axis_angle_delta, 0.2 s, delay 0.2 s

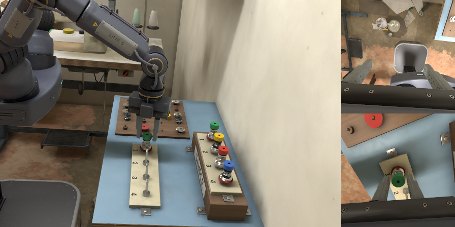R 496 -384 918, 0 0 -100, 96 -28 0, 36. L 355 206 1124, 0 0 -100, 0 -100 0, 110. Base. Camera 430 -1270 1451, 13 88 -46, 99 -9 11

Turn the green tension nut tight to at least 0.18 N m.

right position: 0.0 0.0 -0.1; rotation: 0.00 0.00 1.00 48.9
left position: 0.0 0.0 0.0
